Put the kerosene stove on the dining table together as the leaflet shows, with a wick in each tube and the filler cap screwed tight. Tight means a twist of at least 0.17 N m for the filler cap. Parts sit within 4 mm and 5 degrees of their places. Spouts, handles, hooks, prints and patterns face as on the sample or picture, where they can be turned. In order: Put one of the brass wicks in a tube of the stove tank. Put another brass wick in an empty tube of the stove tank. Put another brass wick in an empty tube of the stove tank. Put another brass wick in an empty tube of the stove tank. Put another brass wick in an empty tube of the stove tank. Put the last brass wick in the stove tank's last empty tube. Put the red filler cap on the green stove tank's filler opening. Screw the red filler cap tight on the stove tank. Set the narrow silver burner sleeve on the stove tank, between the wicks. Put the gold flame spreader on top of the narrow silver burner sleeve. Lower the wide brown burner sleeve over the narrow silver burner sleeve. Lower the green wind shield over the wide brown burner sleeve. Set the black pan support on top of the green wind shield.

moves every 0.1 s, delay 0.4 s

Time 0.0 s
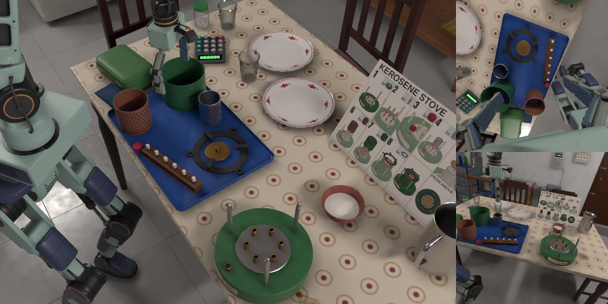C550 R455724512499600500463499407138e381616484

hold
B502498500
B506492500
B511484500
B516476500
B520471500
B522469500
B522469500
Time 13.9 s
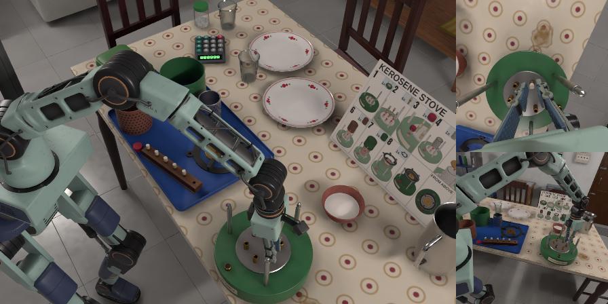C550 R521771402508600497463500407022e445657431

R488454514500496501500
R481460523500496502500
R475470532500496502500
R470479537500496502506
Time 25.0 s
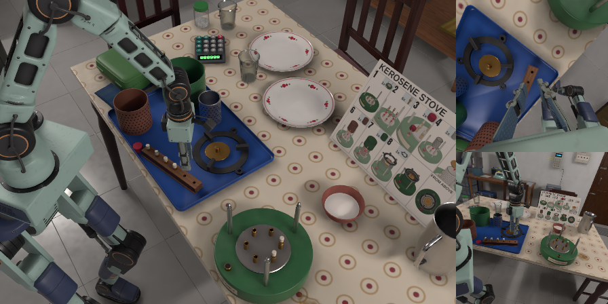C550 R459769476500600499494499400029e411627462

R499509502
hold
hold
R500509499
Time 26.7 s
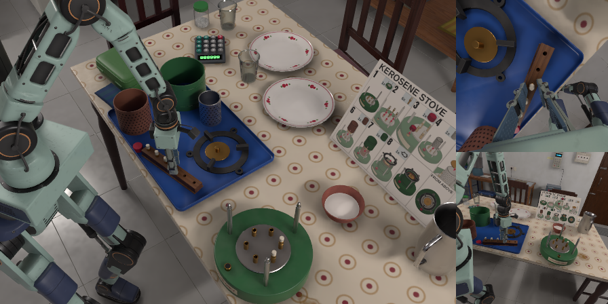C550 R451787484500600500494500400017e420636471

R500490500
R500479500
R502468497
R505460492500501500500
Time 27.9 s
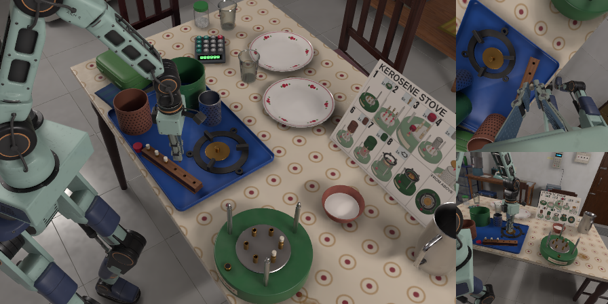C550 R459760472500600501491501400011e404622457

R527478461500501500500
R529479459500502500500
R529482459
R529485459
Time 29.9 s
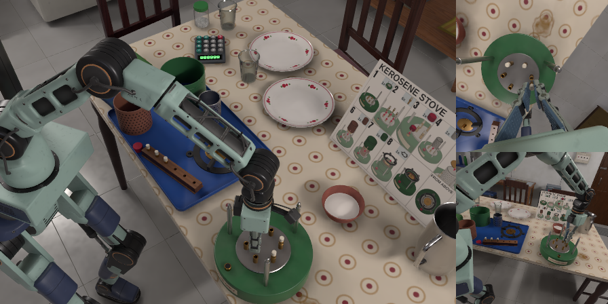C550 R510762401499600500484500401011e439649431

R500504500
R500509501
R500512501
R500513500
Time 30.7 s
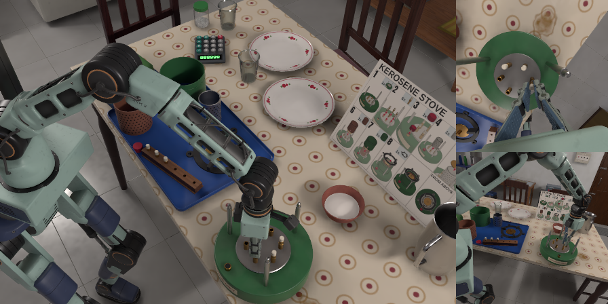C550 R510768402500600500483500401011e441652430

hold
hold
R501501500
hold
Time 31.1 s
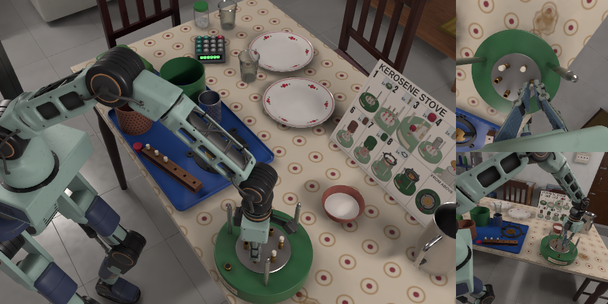C550 R510772402500600500483500401011e443654430

hold
hold
R500500500
hold
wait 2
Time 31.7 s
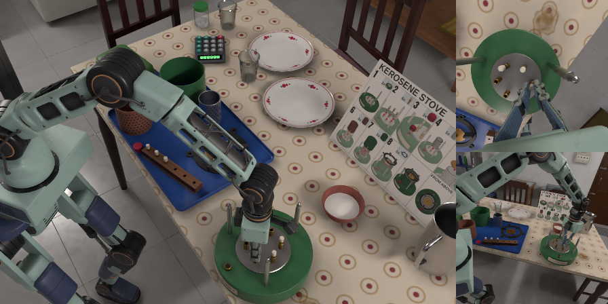C550 R510772402499600500483500401011e443654430

R500500500500500500510
hold
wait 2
R500498500
R500488500
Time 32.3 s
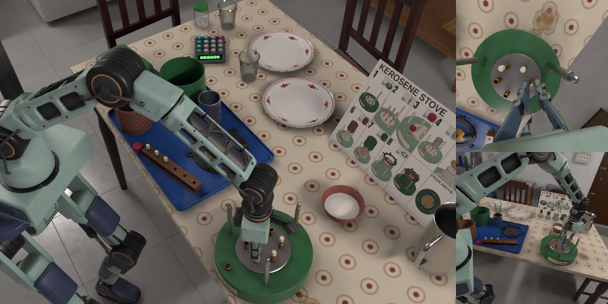C550 R511772402499600500483500401019e443654430

R499476501
R498460502
R495450506
R488450516
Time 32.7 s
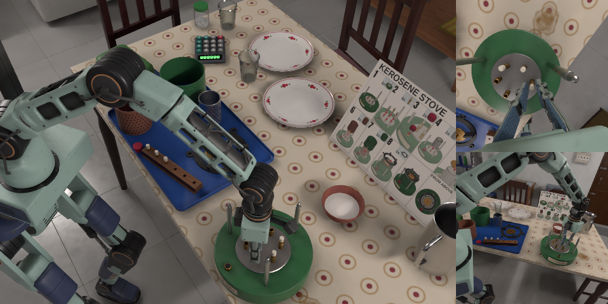C550 R510771402499600500483500401022e442654430

R481459527500500500500
R475469536
R470481541500500500506
R467491544
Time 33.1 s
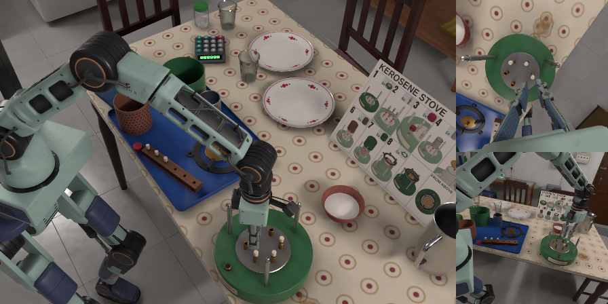C550 R509753403500600500483500401022e437646432

R467498545501500501500
R467504545
R466508546
R467511545
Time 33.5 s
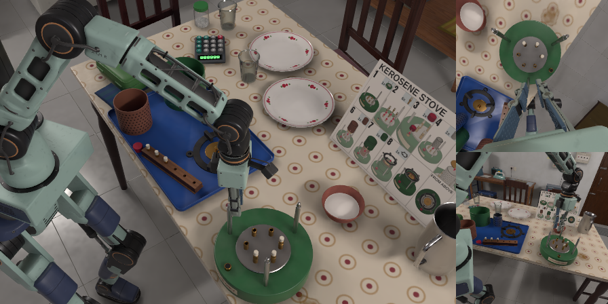C550 R497742419501600499483500401026e423632440

R468514545
R468516544
R468518544
R469520543
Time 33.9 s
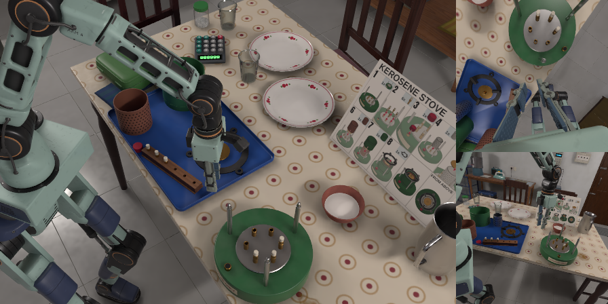C550 R481744441501600500483500401028e409623448

R469521541
R470523541
R470525542
R471527540
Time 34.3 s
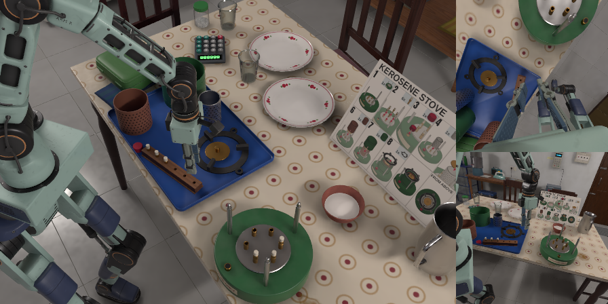C550 R468751458501600499483500401028e404621452

R472529538e505508525
R474532535e509512528
R478533531e512514527
R485530520e515514520
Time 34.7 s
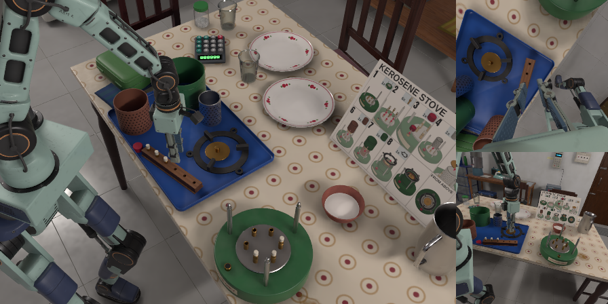C550 R455761476500600499483499401028e403622459

R494523508e514512512
R499512502e509506504
Re503502500
R500499500
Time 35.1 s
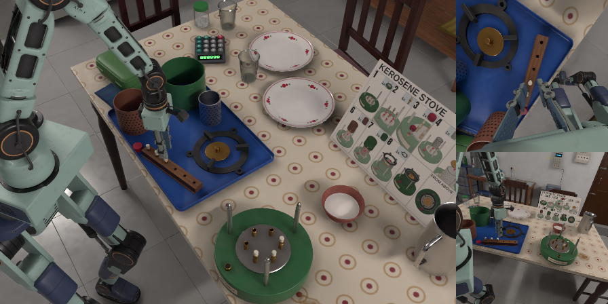C550 R444775490500600499484499401028e406627470

hold
hold
R500502500
R500509499
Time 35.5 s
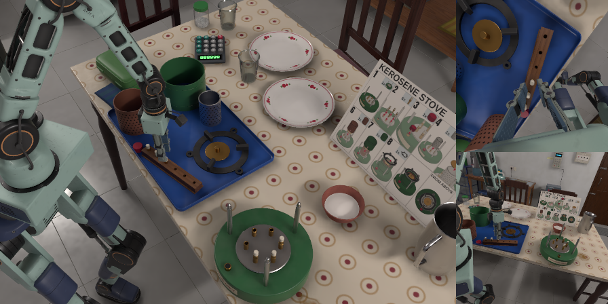C550 R444780491500600500483500401028e410630474

R500517499
R501518500
R500514500
R500507500
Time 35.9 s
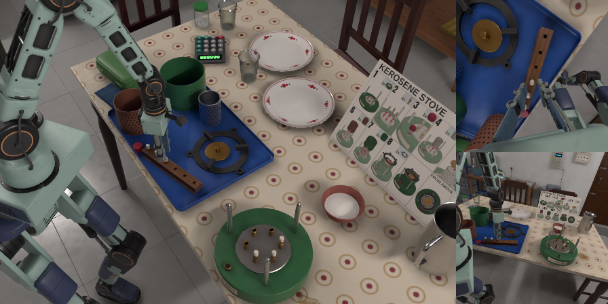C550 R443780491500600500483500401028e410630474

hold
hold
R500500500500500500479
hold
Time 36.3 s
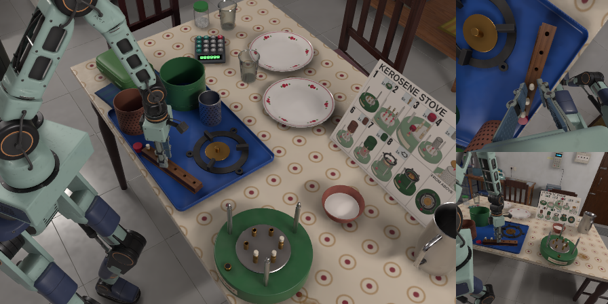C550 R443787490500600500484500401028e415634476

hold
hold
hold
hold
R500498500
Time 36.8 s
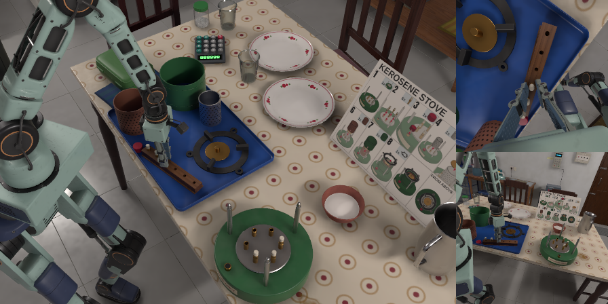C550 R444787490500600500484500401015e416635476

R500489500
R500478499
R503467497
R508463493
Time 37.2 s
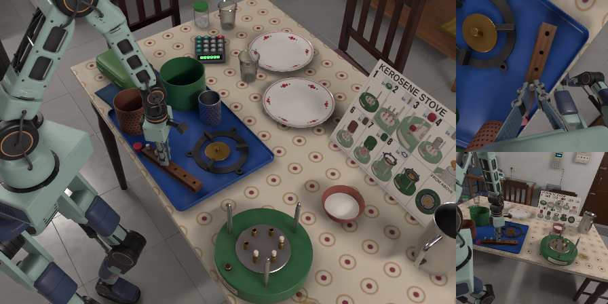C550 R444787490500600500484500401011e415635476

R519464483
R530469473
R536477467
R539481465
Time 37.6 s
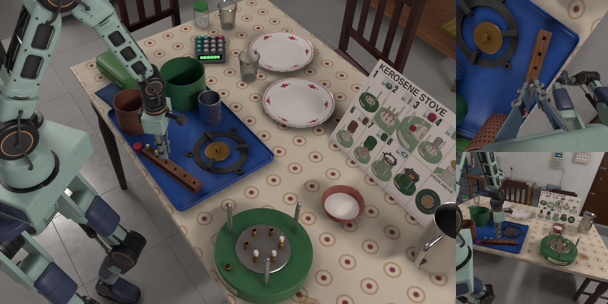C550 R445774489500600500484500401011e407627470

R538485465
R539487464
R540489463
R540490464
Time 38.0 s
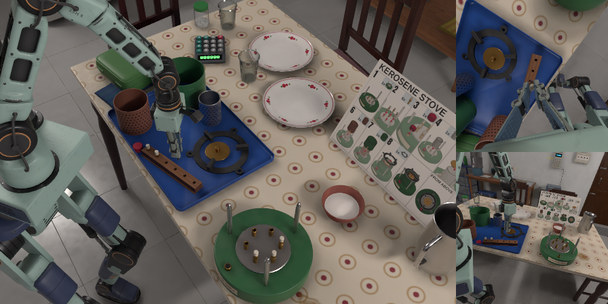C550 R460763476500600500484500401011e407624461

R539492465
R540493464
R541495463
R541496463
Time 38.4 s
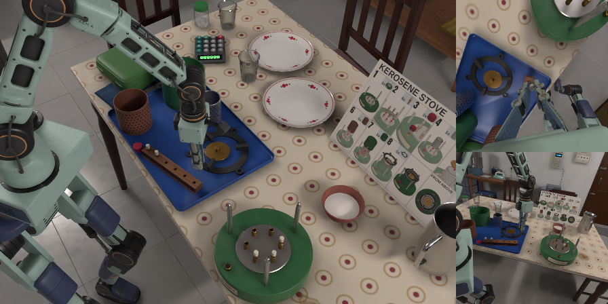C550 R477758461499600500484500401011e414627455

R540498464
R541499463e526522489
R540502464
R540505465
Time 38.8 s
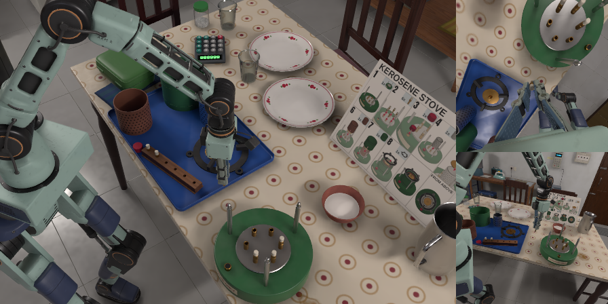C550 R494756445499600500484500401011e424633449

R537510466
R532516470
R521519482
R509519493
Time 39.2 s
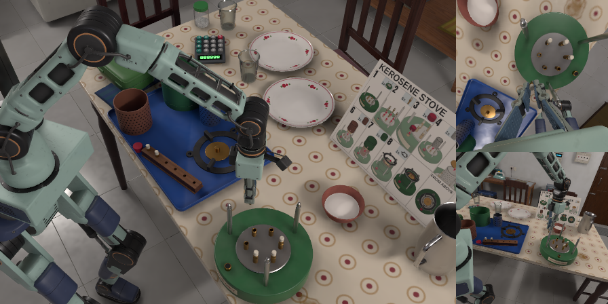C550 R510756432499600500483500401011e433641445

R502511500
hold
R500500501
hold
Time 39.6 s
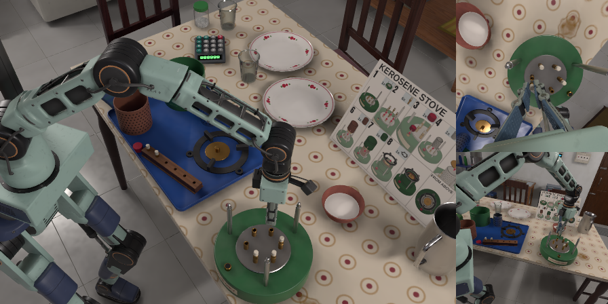C550 R521763421499600501483501401011e444654438

R500501500
R499504499
R499508499
R500512500
R500513500
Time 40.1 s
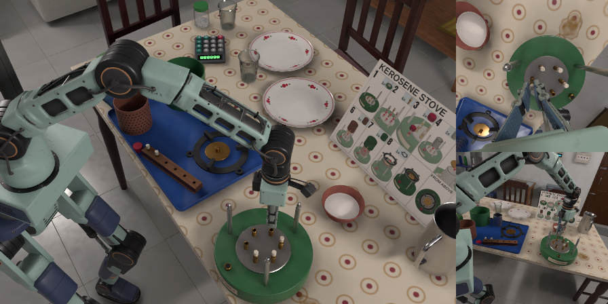C550 R521765421500600500483500401011e444655438

R500514500
R500516500
R500513500
hold
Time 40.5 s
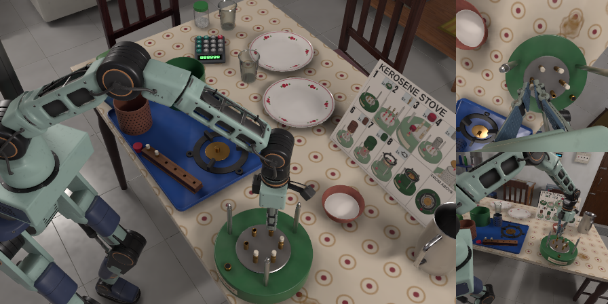C550 R521768421500600500483500401011e445657437

hold
R500500500
hold
hold
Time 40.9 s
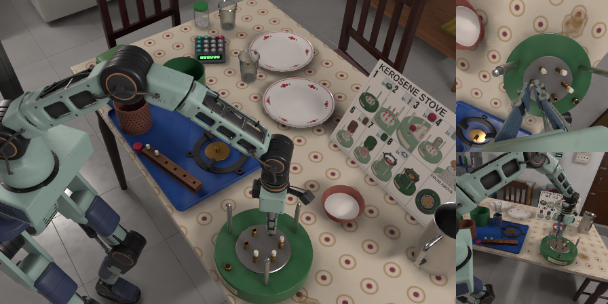C550 R521772421500600500483500401011e446659437

hold
R500500500500500500511
hold
hold
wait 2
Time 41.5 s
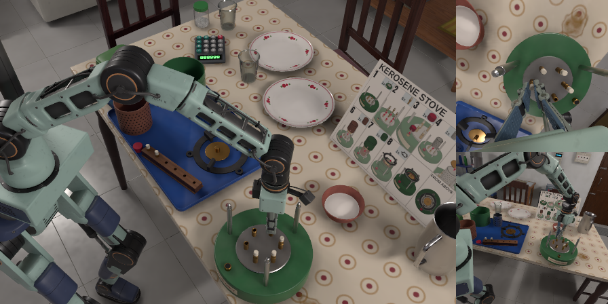C550 R521772421500600500483500401011e446659437

R500493500
R499483500
R498476501
R496475504
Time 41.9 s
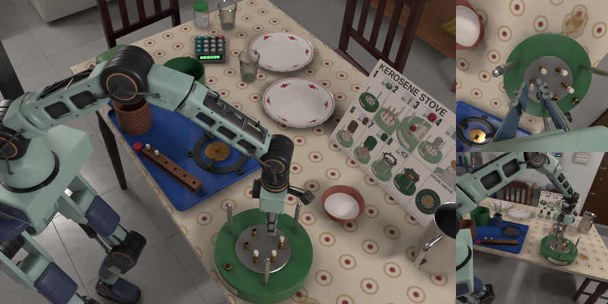C550 R521772421500600500483500401022e446659437

R486481513500499500500
R474488524500498500500
R465494532
R462498534500499501506
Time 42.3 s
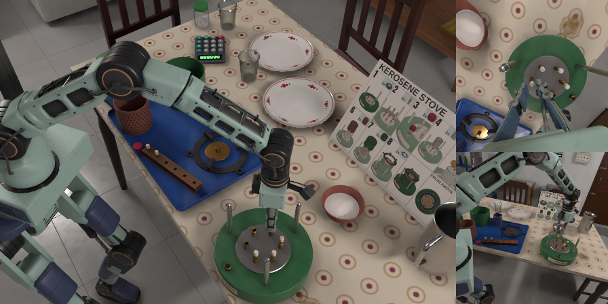C550 R521764421500600500483500401022e443654438

R461501535500499501500
R461503536
R460504537500499501500
R460505537500498501500
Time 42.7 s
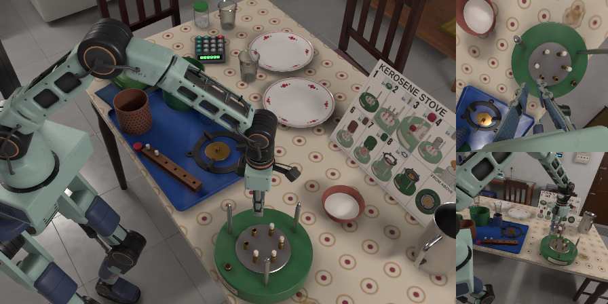C550 R511760430501600500485500401022e436644442

R461505536
R460506536
R459507537501499501500
R460507537
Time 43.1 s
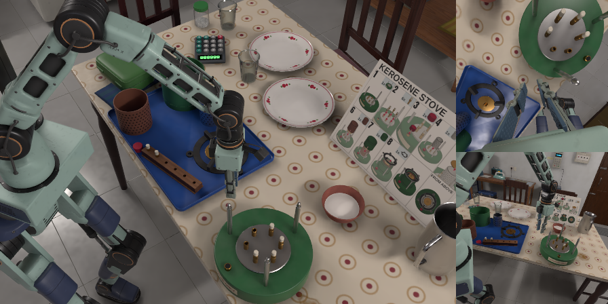C550 R491761448500600500487500401028e423633451

R461508536
R460509536500499500500
R460510536
R461510536500499501500
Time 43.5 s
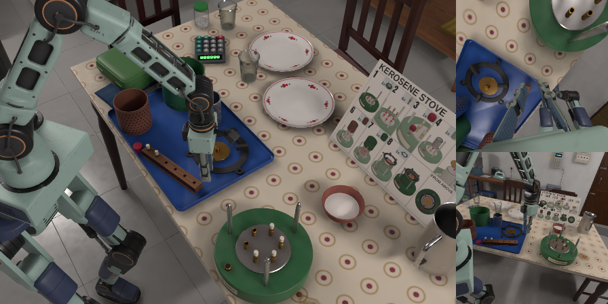C550 R476763461500600500488500401028e416629455

R461511536501499501500
R461513535501498501500
R464515533
R468518530500498501500
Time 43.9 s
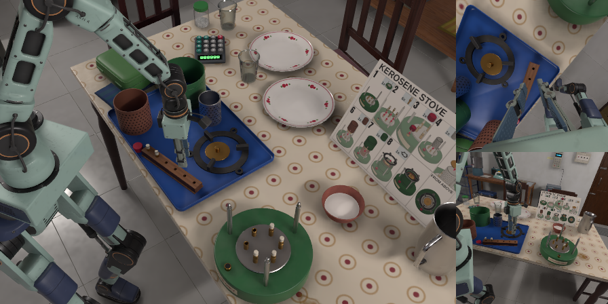C550 R457767478501600500490500401028e408625464

R478518520
R489517509
R497511503
hold
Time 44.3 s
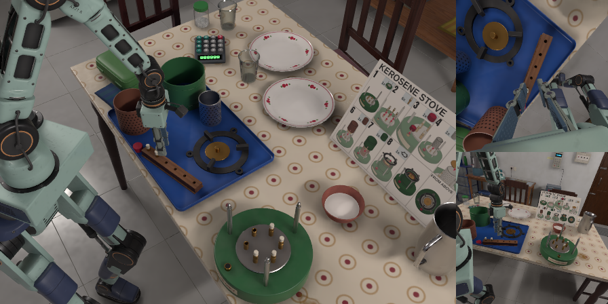C550 R442773491500600500492500400028e405626470

hold
hold
R501509500
R501518500
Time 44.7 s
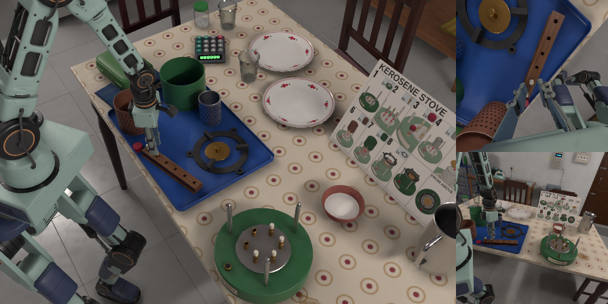C550 R436779497500600499493499400028e406629477

R500519499
R500513499
R499507500
hold
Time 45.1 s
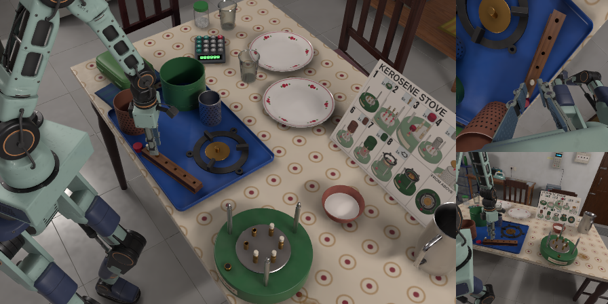C550 R436781497500600500493500400028e407630477

R500500500
R500500500500500499478
R500500500
hold
